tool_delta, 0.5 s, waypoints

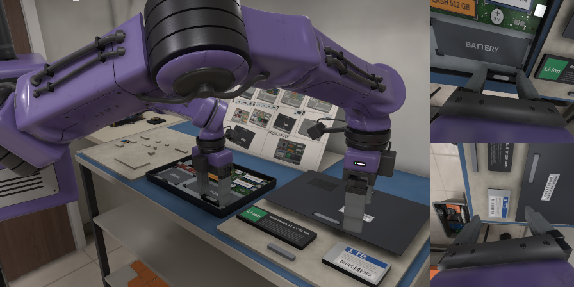R 241 328 517, 0 100 -1, 52 0 86, 94. L -21 408 734, 0 100 0, 70 0 -72, 63. Base. Camera 445, -2 35 94, 100 4 0

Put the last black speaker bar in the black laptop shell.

R499497500500500500500 L498501514500500501493 B500500500
